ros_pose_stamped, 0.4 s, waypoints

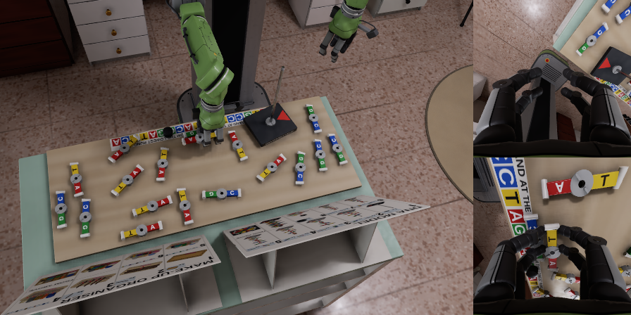R 442 -208 44, -1 -6 -100, 100 1 -1, 17, tips 18 -16 146, 18 17 146, -18 17 146, -18 -18 146. L 331 200 189, -4 -3 -100, 57 -82 0, 32, tips 18 24 146, 18 -24 146, -18 -24 146, -18 24 146. Base. Camera 1078 -366 1063, -46 19 -87, 27 96 6
right_pose: {position: {x: 0.4417, y: -0.2077, z: 0.0445}, orientation: {x: 0.703, y: 0.710, z: -0.023, w: 0.018}}
right_gripper: {position: 0.0169}
right_thumb: {thumb_x: 0.0179, thumb_y: -0.0164, thumb_z: 0.1458}
right_index: {index_x: 0.0184, index_y: 0.0165, index_z: 0.1455}
right_middle: {middle_x: -0.0184, middle_y: 0.0175, middle_z: 0.1463}
right_ring: {ring_x: -0.0184, ring_y: -0.0178, ring_z: 0.1463}
left_pose: {position: {x: 0.3314, y: 0.2001, z: 0.1894}, orientation: {x: 0.954, y: 0.300, z: -0.022, w: 0.008}}
left_gripper: {position: 0.0318}
left_thumb: {thumb_x: 0.0184, thumb_y: 0.0240, thumb_z: 0.1462}
left_index: {index_x: 0.0184, index_y: -0.0238, index_z: 0.1464}
left_middle: {middle_x: -0.0184, middle_y: -0.0238, middle_z: 0.1464}
left_ring: {ring_x: -0.0184, ring_y: 0.0238, ring_z: 0.1464}
base: {forward: 0.0000, left: 0.0000, turn_left: 0.000}

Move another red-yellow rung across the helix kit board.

right_pose: {position: {x: 0.4418, y: -0.2081, z: 0.0424}, orientation: {x: 0.704, y: 0.709, z: -0.020, w: 0.019}}
right_gripper: {position: 0.0020}
right_thumb: {thumb_x: 0.0184, thumb_y: -0.0031, thumb_z: 0.1406}
right_index: {index_x: 0.0184, index_y: -0.0028, index_z: 0.1375}
right_middle: {middle_x: -0.0184, middle_y: -0.0044, middle_z: 0.1373}
right_ring: {ring_x: -0.0184, ring_y: 0.0049, ring_z: 0.1369}
left_pose: {position: {x: 0.3311, y: 0.1995, z: 0.1896}, orientation: {x: 0.954, y: 0.299, z: -0.022, w: 0.008}}
left_gripper: {position: 0.0320}
left_thumb: {thumb_x: 0.0184, thumb_y: 0.0243, thumb_z: 0.1463}
left_index: {index_x: 0.0184, index_y: -0.0241, index_z: 0.1465}
left_middle: {middle_x: -0.0184, middle_y: -0.0241, middle_z: 0.1465}
left_ring: {ring_x: -0.0184, ring_y: 0.0241, ring_z: 0.1465}
base: {forward: -0.0001, left: -0.0002, turn_left: 0.000}
